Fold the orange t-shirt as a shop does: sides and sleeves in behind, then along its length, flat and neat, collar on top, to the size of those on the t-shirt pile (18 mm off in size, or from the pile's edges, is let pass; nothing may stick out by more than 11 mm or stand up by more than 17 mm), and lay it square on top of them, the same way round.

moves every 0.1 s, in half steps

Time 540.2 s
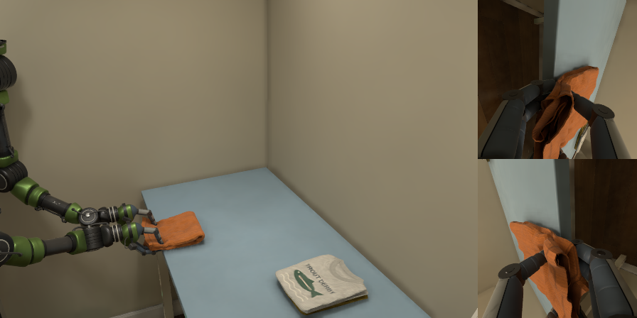C523 R420717570574562527442578479003t500489642i512509644m488509644e324657488 L408716602574561527558421521005t500511644i512489646m488490646e282657601

R498488499 L496488498t500493497i500505498m500505498
R498488499 L498488499t500492497i500506498m500506498
R498490499 L498490499t500492497i500507498m500507498
Lt500491496m500507497
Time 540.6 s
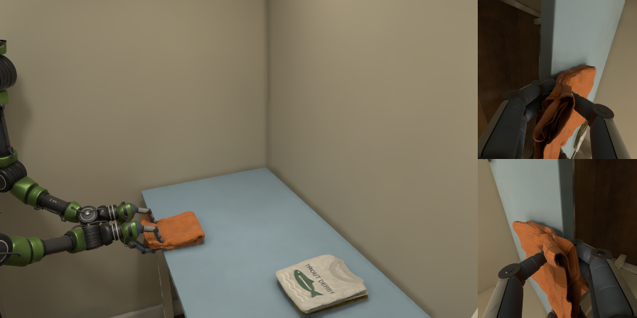C523 R420715569574562527442578478003t500489642i512509644m488509644e324657487 L408715602574561527558421521003t500511644i512490645m488490646e281657601

R498496499 Lt500490496i500508497m500508497
Lt500489495m500509496
Lt500488494i500509496
Lt500487494m500510496
Li500510496
Lt500486494i500511496m500511496
Lt500485493i500511495m500512495
Li500512495
Lt500483492m500513495
Lt500483491i500513494m500513494
Lt500482491i500514494m500514494
Lt500481490m500515493
Li500515493
Lt500480489m500516492
R500498500 Li500516492
R500496500 L500496500499500502500t500479488i500517492m500517492
R502492501501500503500 L502492501t500478488
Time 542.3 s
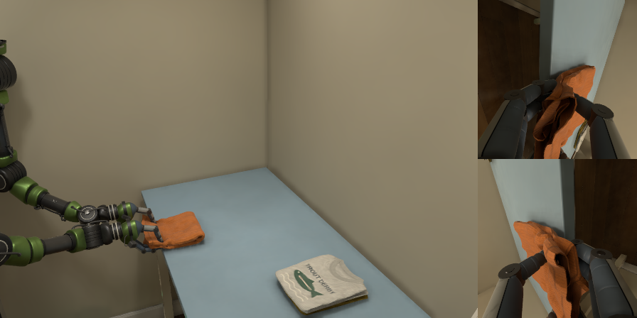C523 R420714570574562527442578479003t500489642i512509644m488509644e324657487 L408714602574562527558421521001t500510644i512491645m488491645e281657601

R502488501 L504488502498500504500t500477487m500518491
R505484503500500504500 L504486502499500506500i500518491
R508482502497500505500 L505482503498500508500t500476486m500519491
R510476502497500507500 L509476504498500508500
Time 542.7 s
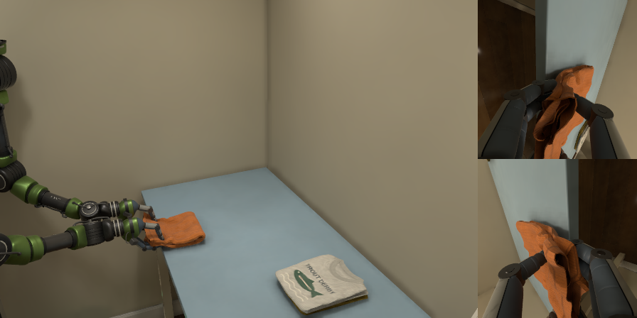C523 R421712570572565526439576478003t500489642i512509644m488509644e324657487 L409712603571565527561424522001t500510644i512491645m488492645e281657601

R512472503496500509500 L513472506496500509500
R513468506498498510500 L515468505496500509500
R516466508497498512500 L517466506495500511500
R518464508497498512500m500484493 L517466506497500512500
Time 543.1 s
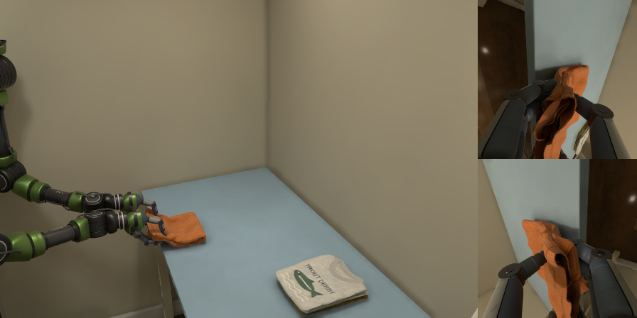C523 R424707571567569525435572476003t500489642i512509644m488509644e323657487 L412707604567570525565428524001t500510644i512491645m488492645e281657601

R518464508495500511500 L519464507496500514500
R519464507495500511500 L520464505494502513500
R519464507495500511500 L522464506494500513500
R521464507496500514500 L521466507495500511500
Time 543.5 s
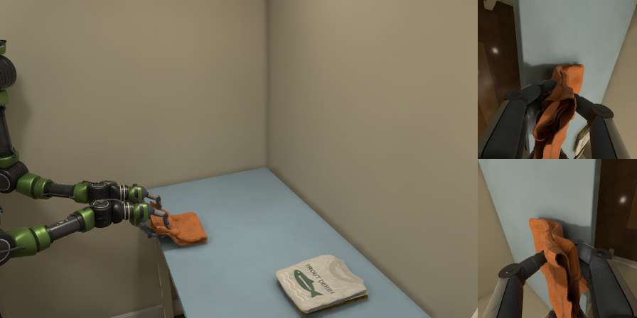C523 R427702572562575523430567474003t500489642i512509644m488509645e325657489 L416702605562575523571434526001t500510644i512491645m488491645e284657600

R523464508496500514500 L521466507496500514500
R523466508496500514500 L523466508496500514500
R523466508494500513500 L524466509496500514500
R524466509494500513500 L524466509496500514500
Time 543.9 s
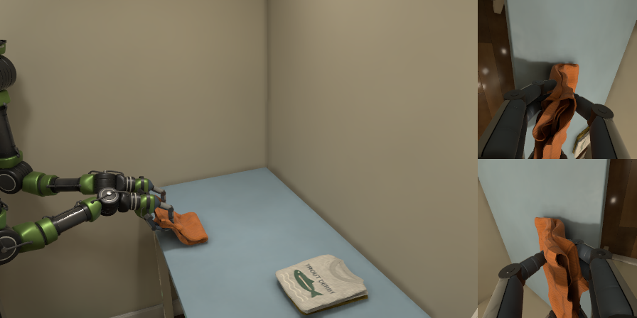C523 R431696574556580521425560473003t500489642i512509644m488509645e328657493 L420696606556580521576441527001t500509643i512491645m488491646e289657599

R526466510494500513500i500483492 L526466510494500513500
R526466510494500513500 L526466510494500513500
R525466512494500513500 L526466510494500513500t500477487
R526466510496500514500 L524466509496500514500
